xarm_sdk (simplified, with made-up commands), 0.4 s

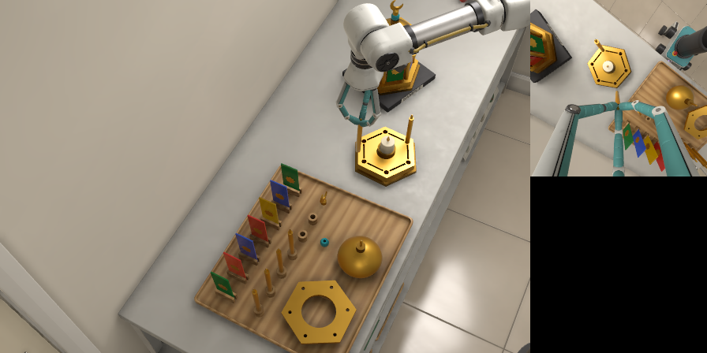R 532 -384 1073, 0 1 -100, 0 100 1, 1, tips 0 -8 199, 5 3 199, -5 3 199. Base. Camera 268 535 2274, 28 -48 -83, -91 -40 -8
arm.set_servo_cartesian([532.3, -383.6, 1073.1, 179.6, -0.2, 179.9])
arm.set_gripper_position(4)
arm.move_thumb(0.0, -8.4, 198.8)
arm.move_index(4.9, 3.5, 199.2)
arm.move_middle(-5.3, 2.9, 198.8)
base.move(0.0, 0.0, 0.0)

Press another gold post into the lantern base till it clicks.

arm.set_servo_cartesian([506.4, -493.0, 1064.3, 180.2, -0.2, 179.9])
arm.set_gripper_position(3)
arm.move_thumb(0.0, 1.2, 195.2)
arm.move_index(-7.2, -6.5, 193.2)
arm.move_middle(6.7, -5.1, 193.8)
base.move(0.0, -0.1, 0.0)
